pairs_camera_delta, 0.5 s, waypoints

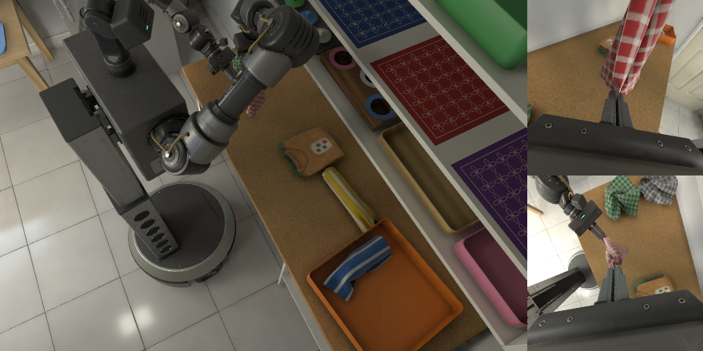R -39 -394 1282, -8 19 98, 95 -30 13, 2. L -100 -368 1515, 66 72 19, -64 68 -35, 2. Base. Camera 2175, 2 -44 -90

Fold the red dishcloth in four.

R: position x=-1 y=+11 z=-3 rotation rx=+0.5 ry=-0.8 rz=-0.7 grip=-2 | L: position x=-5 y=-11 z=-10 rotation rx=+2.6 ry=-1.2 rz=+2.4 grip=-2 | base forward=+0 left=+0 turn_left=+0.0
